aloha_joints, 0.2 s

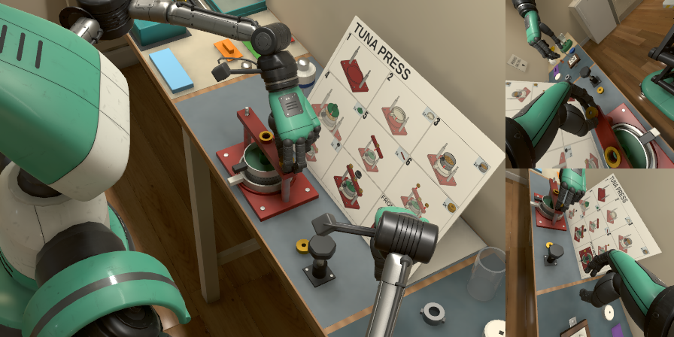R joints 60 66 -32 117 91 -80 -7, 465 -218 170, 0 -1 -100, 64 76 -1, 34, tips 15 22 124, 23 71 126, 6 71 125, -10 40 66, -21 39 60. L joints 104 48 -91 102 120 -65 -47, 461 69 125, 1 0 -100, 9 100 0, 19, tips 14 -29 124, 23 -62 125, 6 -64 125, -10 -43 56, -22 -41 51. Torso joints 228. Base. Camera 20 -672 1041, 30 60 -74, 89 -46 -1
[1.810, 0.841, -1.588, 1.782, 2.093, -1.134, -0.816, 0.20, 0.014, -0.029, 0.124, 0.023, -0.062, 0.125, 0.006, -0.064, 0.125, -0.010, -0.043, 0.056, -0.022, -0.041, 0.051, 1.050, 1.156, -0.559, 2.036, 1.587, -1.394, -0.125, 0.35, 0.015, 0.022, 0.124, 0.023, 0.071, 0.126, 0.006, 0.071, 0.125, -0.010, 0.040, 0.066, -0.021, 0.039, 0.060, 0.228, 0.000, 0.000, 0.000]

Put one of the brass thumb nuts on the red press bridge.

[1.743, 0.673, -1.509, 1.548, 2.211, -1.466, -1.303, 0.04, 0.017, -0.052, 0.116, 0.021, -0.050, 0.121, 0.006, -0.053, 0.121, -0.010, -0.043, 0.055, -0.021, -0.041, 0.051, 1.049, 1.158, -0.559, 2.037, 1.588, -1.393, -0.125, 0.35, 0.015, 0.022, 0.124, 0.023, 0.071, 0.126, 0.006, 0.071, 0.125, -0.010, 0.041, 0.065, -0.021, 0.039, 0.059, 0.228, 0.000, 0.000, 0.000]
